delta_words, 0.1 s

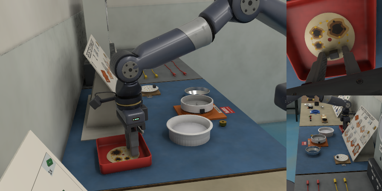R -50 384 659, 0 100 0, -32 0 95, 32. Base. Camera 1225, -2 34 94, 100 5 0

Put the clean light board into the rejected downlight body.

R up 12 tipaway 0 B500500500
